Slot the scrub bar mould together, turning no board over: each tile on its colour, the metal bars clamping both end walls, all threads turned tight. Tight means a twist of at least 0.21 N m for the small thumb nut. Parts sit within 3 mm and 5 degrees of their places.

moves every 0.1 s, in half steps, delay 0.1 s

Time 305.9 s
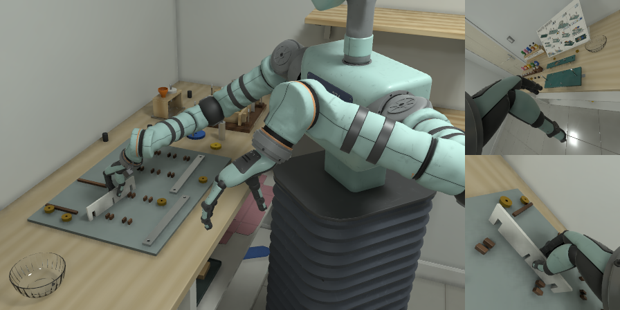C528 R421695554500600500408500540000t513532604i518545605m504544606e488652605 L505615417500600500591500542081t513510603i518411604m503410605e595590406

R503462503e492486504
R503440505e489482507
R507422511500502500500e489482507
R515414525500508500500e493486515
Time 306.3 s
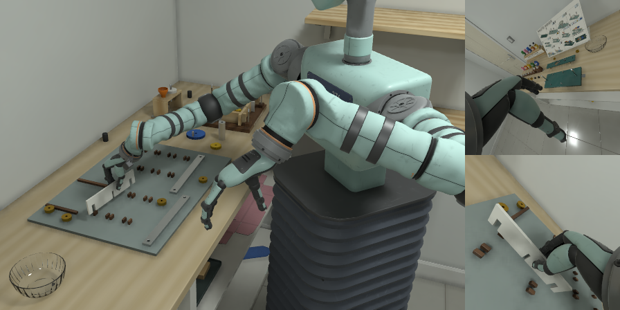C528 R421686555500600500409500540000t513532604i518545605m503544606e486649607 L505615417500600500591500542081t513510603i518411604m503410605e595590406

R525414546500512500500
R535436567500518500500
R544462582501522498500
R549482589501524498500
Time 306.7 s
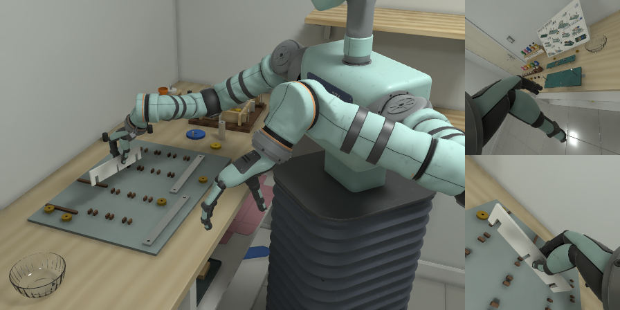C528 R427670566499600499413500550000t513532604i518545605m503544606e489648616 L505615417500600500591500542081t513510603i518411604m503410605e595590406

R551494593501526498500
R550498594501528498500e538484574
R550498594501526498500e530444594
R550498594501526498500e529414601
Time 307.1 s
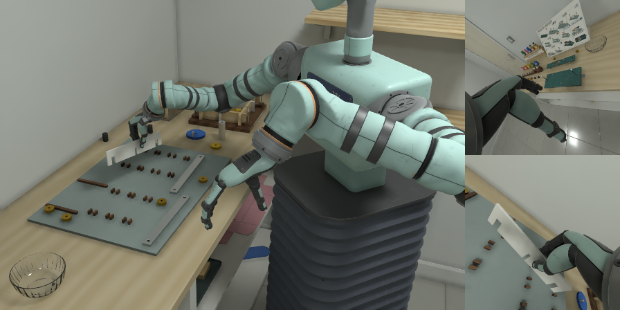C528 R438669586499600499424500566000t513532604i518545605m503544606e498644633 L505615417500600500591500542081t513510603i518411604m503410605e595590406

R552500594501528498500e535412590
R552498594501526498500
R552498594501526498500
R551498593501526498500e561456555
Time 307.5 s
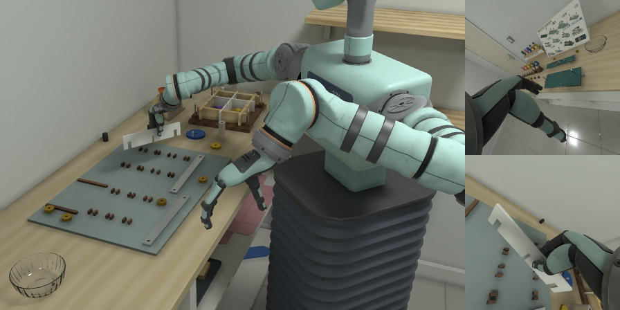C528 R449669606499600500438500579000t513532604i518545605m503544606e509628651 L505615417500600500591500542081t513510603i518411604m503410605e595590406

R551498593500526500500e567466547
R552498594500528500500e571470542
R552498594501528498500e573478536
R552500594501526498500e578496527
